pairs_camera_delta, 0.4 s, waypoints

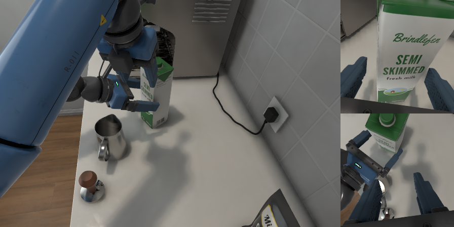R -67 -79 458, 7 41 91, 97 20 -17, 52. L -70 -55 642, 76 4 65, 45 69 -57, 94. Camera 565, 10 -67 -73

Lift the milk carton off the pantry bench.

R: position x=+0 y=+0 z=+0 | L: position x=+31 y=+2 z=+27 rotation rx=+0.0 ry=-0.2 rz=-0.3 grip=-6
